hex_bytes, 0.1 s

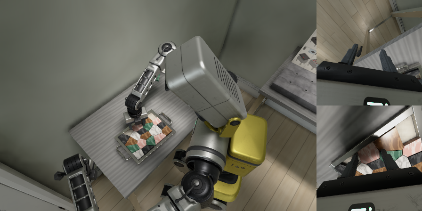R -110 927 526, 0 100 0, 93 0 36, 61. L -285 884 227, 1 100 0, 3 0 100, 59. Base. Camera 1766, 0 82 58, 100 0 0

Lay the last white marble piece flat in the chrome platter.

8318297A07FF7FF7E3712800800800800800800774800800800
